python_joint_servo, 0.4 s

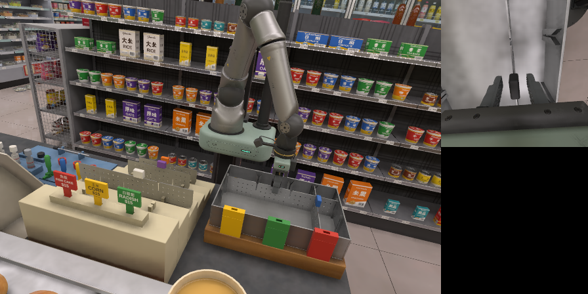R joints -18 30 25 127 -26 28 -27, 344 254 57, 0 0 -100, -100 -1 0, 40. Torso joints 569. Base. Camera 1139 206 548, -88 -18 -43, -25 96 11
arm.servo_j([-0.316, 0.515, 0.436, 2.223, -0.453, 0.486, -0.471])
arm.gripper.move(0.040)
torso.move(0.569)
base.move(0.000, 0.000, 0.000)

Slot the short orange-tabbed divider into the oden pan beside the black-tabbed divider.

arm.servo_j([-0.147, 0.388, 0.530, 2.253, -0.350, 0.577, -0.636])
